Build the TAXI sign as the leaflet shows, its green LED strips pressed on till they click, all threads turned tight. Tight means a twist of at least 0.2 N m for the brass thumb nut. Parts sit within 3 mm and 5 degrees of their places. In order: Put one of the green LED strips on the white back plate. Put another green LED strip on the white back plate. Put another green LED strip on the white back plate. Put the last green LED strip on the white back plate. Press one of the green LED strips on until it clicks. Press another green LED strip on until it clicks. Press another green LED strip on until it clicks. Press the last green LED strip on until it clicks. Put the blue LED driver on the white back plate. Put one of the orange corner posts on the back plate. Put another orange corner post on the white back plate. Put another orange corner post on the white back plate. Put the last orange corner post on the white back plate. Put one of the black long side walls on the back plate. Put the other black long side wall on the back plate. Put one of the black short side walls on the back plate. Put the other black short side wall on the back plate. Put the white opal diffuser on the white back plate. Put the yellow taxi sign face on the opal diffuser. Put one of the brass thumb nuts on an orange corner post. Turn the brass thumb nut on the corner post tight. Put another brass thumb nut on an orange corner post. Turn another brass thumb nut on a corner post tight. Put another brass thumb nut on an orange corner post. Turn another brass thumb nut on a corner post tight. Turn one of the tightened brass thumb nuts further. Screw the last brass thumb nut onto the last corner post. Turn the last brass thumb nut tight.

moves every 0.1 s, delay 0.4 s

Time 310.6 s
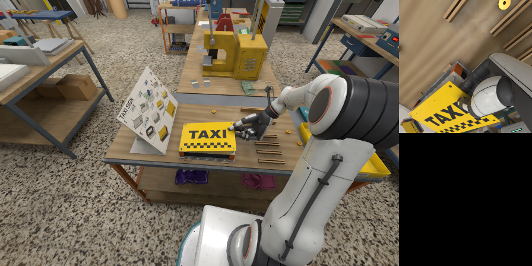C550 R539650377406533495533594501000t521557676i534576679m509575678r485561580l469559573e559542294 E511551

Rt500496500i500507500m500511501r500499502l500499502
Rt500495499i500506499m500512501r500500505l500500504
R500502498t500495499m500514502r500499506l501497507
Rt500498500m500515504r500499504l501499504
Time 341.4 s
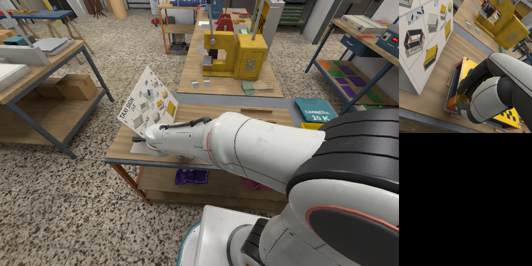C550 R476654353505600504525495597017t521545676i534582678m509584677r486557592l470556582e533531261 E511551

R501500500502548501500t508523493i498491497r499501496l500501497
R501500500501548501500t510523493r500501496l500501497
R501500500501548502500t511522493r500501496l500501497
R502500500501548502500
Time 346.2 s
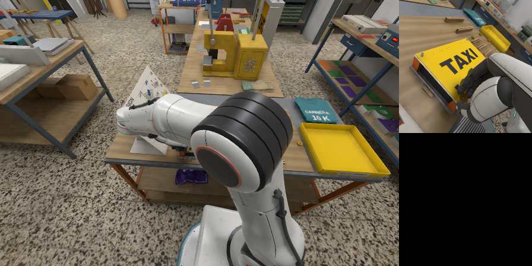C550 R476654353505600504597494523016t521546676i534582678m509585677r486557590l470556581e511540280 E511551

R501500498500526502500t506518494m499488495r499501496l500501497
R500500498500512502500t507520494i498492497m499486494r499501496l500501497
hold
Rt508520494r500502498l500501498
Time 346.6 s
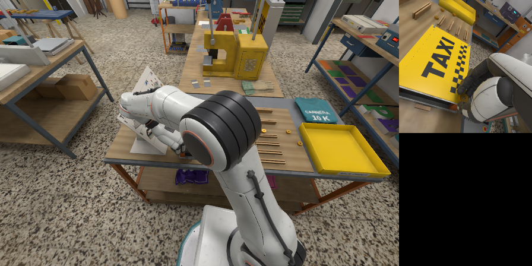C550 R477653353506600505594496465015t518547676i534581677m509586678r486557586l470557577e506547290 E511551

hold
Rt501510497i499496499m499493497r500501500l501500500
Rt498499500i500501500m500499500r500499501l500499501
Rm500501500
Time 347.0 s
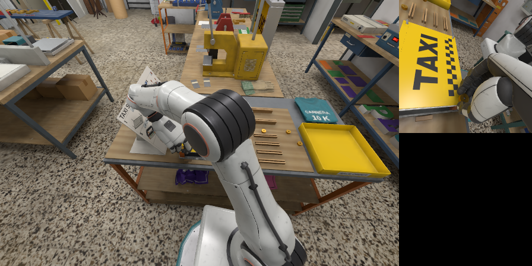C550 R477654354505600504582498443015t520548676i534580677m509587678r486558581l469559573e506549294 E511551

Rt498498500i500501500m500501500
Rt499498500i500501500m500502500
Rt499497500i500502500m500502500
Rt500496500i499507500m500504500r500499503l501500502
Ri499509500m500503500l502496504
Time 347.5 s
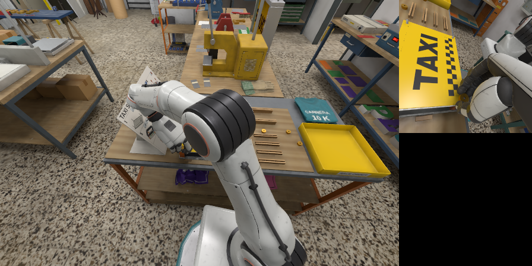C550 R476653353505600504582498443017t522547676i534582677m509588678r486559581l469559573e506549294 E511551

Ri499508500m500501500r500499508l501498507
Ri500503500r500499506l500499505
Ri500499501l500500503
Rr500500503l500500502
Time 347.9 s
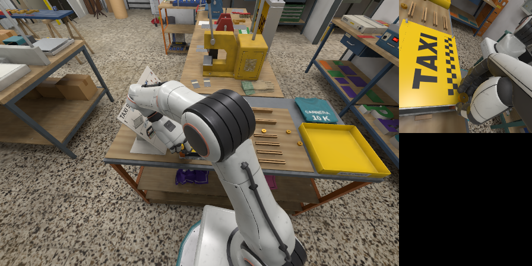C550 R476654353505600504582498443024t521543676i534586678m509591678r486558582l469558574e506549294 E511551

Ri500499500r500500503l501500502
Rr500500503l501500502
Rr500500503l501500503
R502493499500498500500i501500500
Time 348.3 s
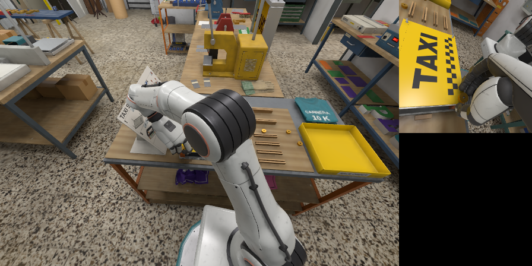C550 R476654353505600504583498444030t521542676i533593678m509592678r486557589l469556580e506549294 E511551

R505480500500494500500
R513472502500489499500t500497501i500502500m500502500
R526473505500485499500
R538480508500483499500t500498500
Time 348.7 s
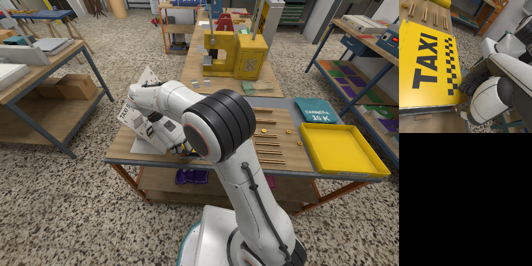C550 R476654353505600504583498444029t521541676i533592678m509592678r486557593l470556583e506549294 E511551

R547490511500483499500i500501500
R552498512500483499500
R553500512501483498500
R552500512501483498500
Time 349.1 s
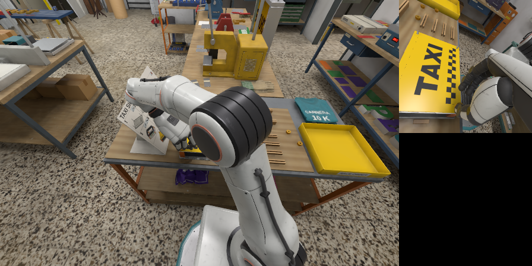C550 R482644355504600504590498457033t521539677i534593678m509594678r486557594l470556585e512544289 E511551

R553500512501483498500
R554501513501483498500
R554501513501483498500
R552500512501483498500
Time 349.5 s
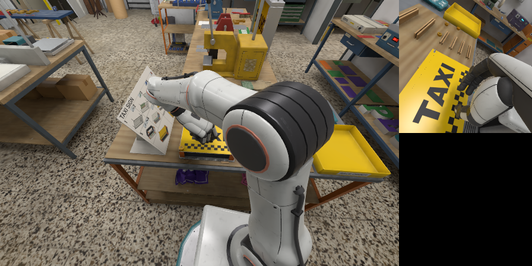C550 R503642360503600505598498482034t521539676i534594678m509594678r486557594l470556585e523537280 E511551

R553500512501483498500
R553500512501483498500
R554501512501483498500
R553501512501484498500
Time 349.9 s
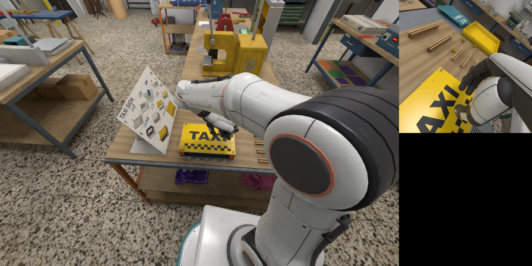C550 R526643366502600506600497509034t521539676i534594678m509594678r486557594l470556585e533532272 E511551

R553500512502484498500
R553500513502483498500
R553500512502483498500
R553500512502484498500
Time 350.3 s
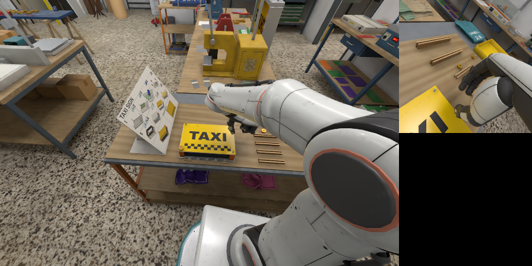C550 R548643372501600506594497535034t521539676i534594678m509594678r486557594l470556585e540531264 E511551

R552501512501484499500
R547501511501485499500
R541499510502487498500
R535499508502489498500
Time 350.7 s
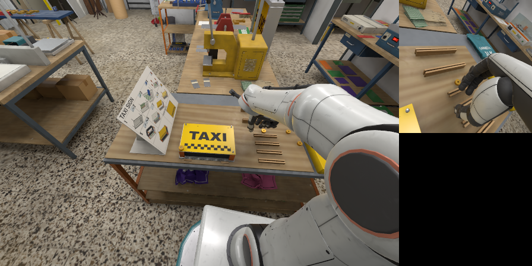C550 R571644378500600506581496558034t521539676i534594678m509594678r486557594l470556585e543530260 E511551

R532499507502491499500
R529499506501492499500
R527499506501492499500
R526499505501493499500
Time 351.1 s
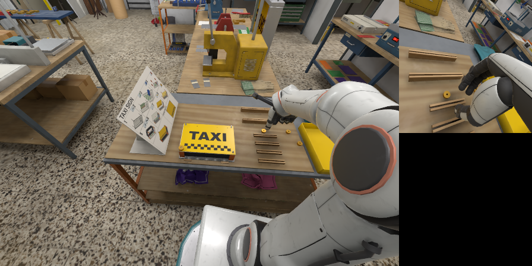C550 R590645383499600506566496575034t521539676i534594678m509594678r486557594l470556585e546531265 E511551

R526500505501493499500
R526501505501492499500
R527502506501491499500
R526503506501491499500
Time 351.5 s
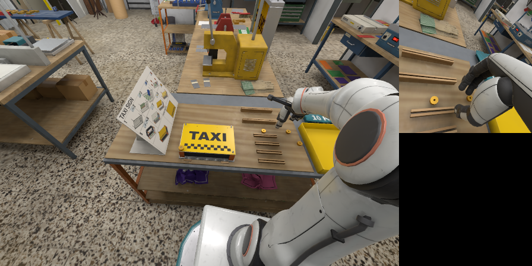C550 R602645386498600506555496584034t521539676i534594678m509594678r486557594l470556585e551532270 E511551

R526505506501491500500
R525514506501490500500
R522523505501489499500
R515531503501490499500
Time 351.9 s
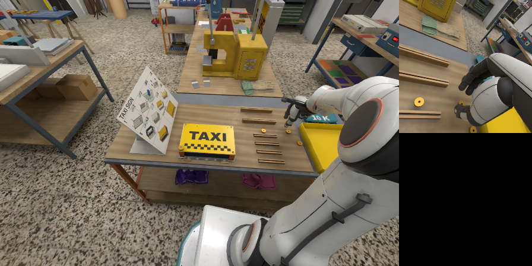C550 R614645389498600507544495590034t521539676i534594678m509594678r486557594l470556585e557534275 E511551

R508532501501493499500
R502529499501495499500
R500522499500496499500
R500512499
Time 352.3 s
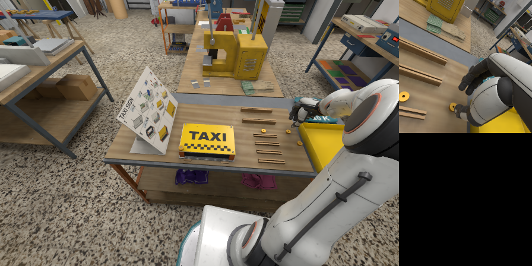C550 R624652392497600507529495595034t521539676i534594678m509594678r486557594l470556585e566539283 E511551

hold
R499499498501500500500
hold
hold
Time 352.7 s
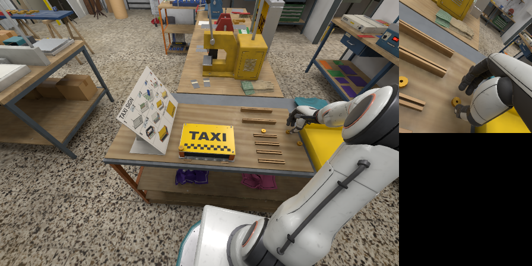C550 R627664393497600507520494598034t521539676i534594678m509594678r486557594l470556585e572544289 E511551

R498506499
R498512499
R498513499
R499509499
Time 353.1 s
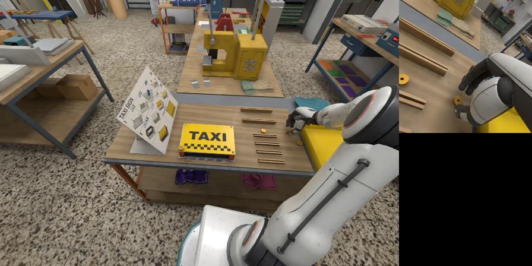C550 R627665392497600507520493598034t521539676i534594678m509594678r486557594l470556585e573544289 E511551

hold
R500501499
hold
hold
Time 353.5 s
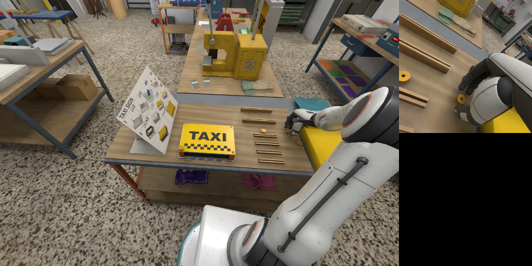C550 R626669392497600507520494598034t521539676i534594678m509594678r486557594l470556585e574545291 E511551

Rt500504500i500495500m500494500
hold
Rt500504500i500495500m500494500
Rt500505500i500495500m500494500
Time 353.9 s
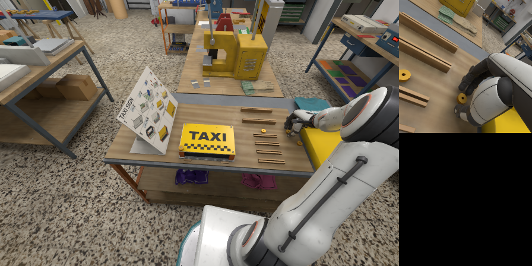C550 R626670393497600507520494598034t521539676i534594678m509594678r486557594l470556585e574545291 E511551

Rt500505500i500495500m500494500
Rt500506500i500495500m500494500
Rt500507500i500495500m500494500
Rt500509499i500495500m500494499
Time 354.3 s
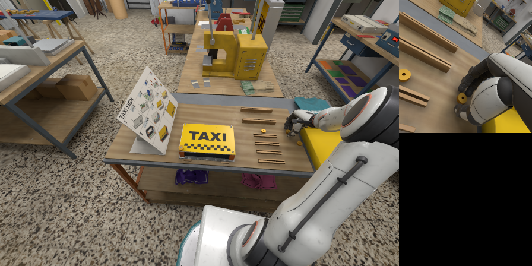C550 R626670392497600507520494598028t522540677i534589678m509588678r486557594l470556585e574545291 E511551

Rt500505499i500494500m500499499
Rt500511497i499498499m499497498r500500499l500500499
Rt501517495i499496497m499494497r500500496l500500496
Rt501522494i498494497m499492497l501500496
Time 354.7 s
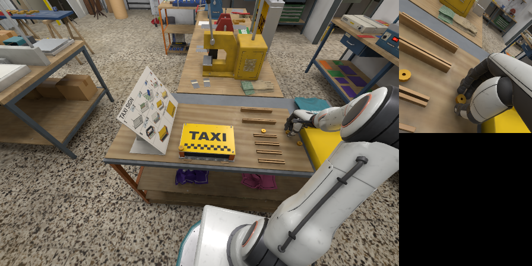C550 R626670392497600507520494598020t522541678i534583678m509581679r486557594l470556585e574545291 E511551

Rt501520495r500500496l501501496
Rt501519495r500500496l501501496
Ri499492497r499500496
Rr499501496l500501497
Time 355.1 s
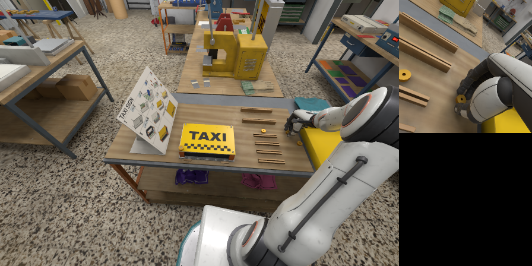C550 R626670392497600507520494598017t522542677i534582678m509580678r486557593l470556583e574545291 E511551

Rr500501496l500501497
R499494500
R500481500r500501496l500501497
R492469499500502500500
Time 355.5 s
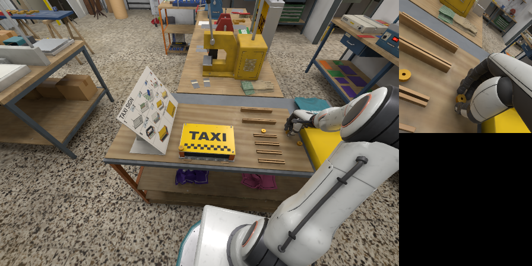C550 R626670392497600507520494598016t522544677i534582678m508579678r486557587l470557578e574545291 E511551

R478463498500505500500
R467470498500508500500r499502499l500501499
R465481498500509499500
R464490498500508500500
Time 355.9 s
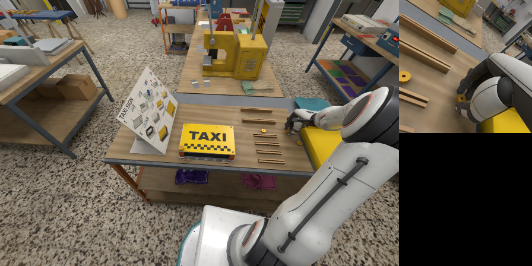C551 R626667392497600507520494598015t521544677i534582678m508579678r486558583l470558574e573544290 E511551

R468493498499507500500r500502499
R474494498499506500500
R477495498500505501500
R478496498500505501500
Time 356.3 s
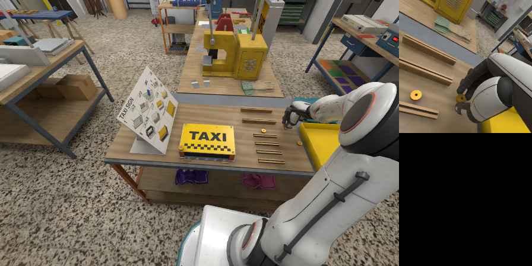C550 R615655392498600507530493595015t521544677i534582678m508579678r486559580l469560573e562537282 E511551

R478495498500506500500
R478495498500506500500
R478495499500505501500
R478496499499505501500
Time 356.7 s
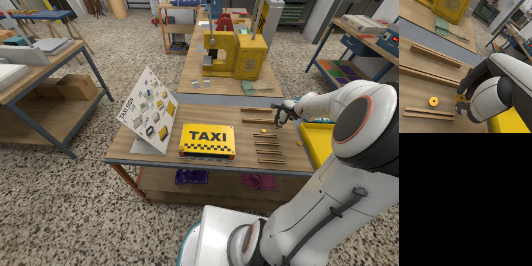C550 R603653391499600507539494592015t521544677i534582678m508579678r486561580l469560572e555534277 E511551

R478495498499505500500
R477495498500506500500
R470494498500508500500
R463493498499509500500t502517495i497491497
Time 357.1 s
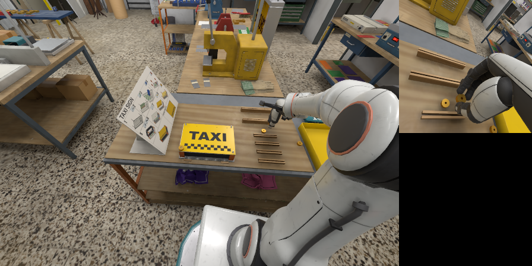C550 R593651391500600508547493588015t521544677i534582678m508579678r486561580l469560572e551533273 E511551

R457491498500510500500
R453492497500511500500
R449491497499512501500
R447491497499513501500
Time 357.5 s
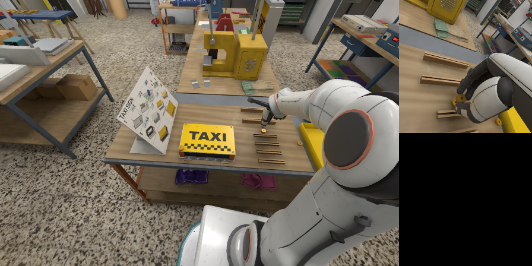C550 R583649390501600507555494583015t521544677i534582678m508579678r486561580l469560572e547532270 E511551

R450494497499512501500
R456498497499510501500
R466505498499508501500
R479513499499505501500
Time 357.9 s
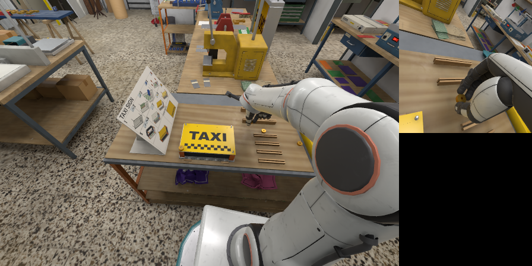C550 R563645389503600507569493572015t522544677i533582678m508579678r486561580l469560572e542531267 E511551

R490513499
hold
R501500498499500501500
hold
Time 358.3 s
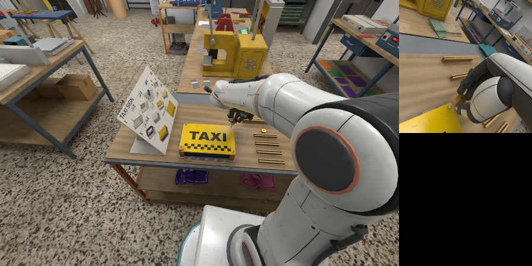C550 R544644388505600507580492560015t522544677i533582678m508579678r486561580l469560572e538532272 E511551

R501500499
R501501499
R502504499
R502506498500500499500t500517496i498490497
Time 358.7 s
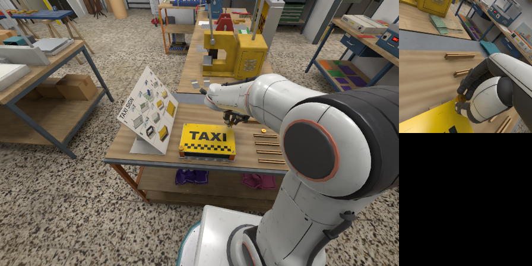C550 R541647388504600506581493558015t522544677i533582678m508579678r486561580l469560572e537533274 E511551

R502507499
R501507499
R501506499
R500504499t501515496i499491497m500494497
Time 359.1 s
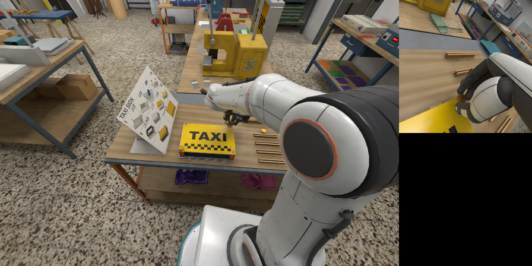C550 R541648388504600506581493558015t522544677i533582678m508579678r486561580l469560572e537533275 E511551

R500502499t501513496i499493497m501495497
Ri498492497m500494497
Rt501514496i498491497m500493497
Rt502516496i498490497m500492497
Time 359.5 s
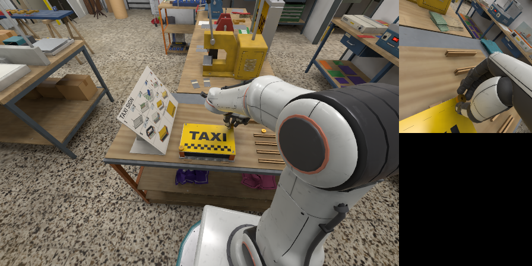C550 R542652388505600506581493559015t521544677i533582678m508579678r486561580l469560572e537533276 E511551

Rt501508498i499495498m500496498
Rt500499500i499500500m500500499
Ri500501500m500501500
Rt500498500i500502500m500501500
Rt500498500i500502500m500502500
Rt500497500i500502500m500503500
Rt500493500i500509500m500513500r500497504l501497503
Rt501496499m500514499r500496505l500498504
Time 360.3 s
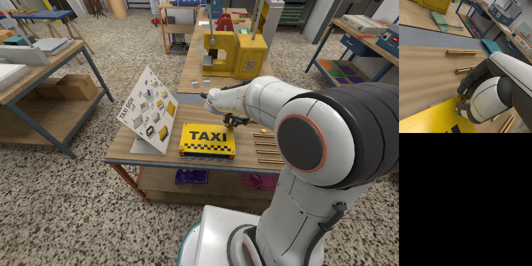C550 R542652388505600506581493558020t521542677i534585678m509582678r486561580l469560572e536533277 E511551

Rt501499500m500508500r500498508l501497508
Rm500501500r500499505l500499505
Rm500498500r500500503
R501499499t500501500r500500503l501500502
Rr500500503l501500502
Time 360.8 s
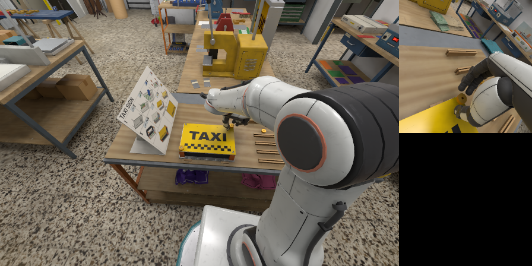C550 R541652388505600506581493559036t521537677i534593678m509596678r486557584l469557576e536533277 E511551

Rr500500503l501500502
R503499501500501501500r500500503l500500503
R506498504r500500503
R507498508501500501500
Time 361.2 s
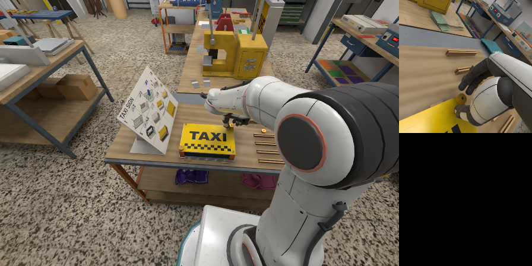C550 R541652388505600506581493559035t521538677i534594678m509595678r486557590l469556581e536533277 E511551

R504498512l501499501
R504498514t501504499
R506499513t502509499
R510500510t502512498
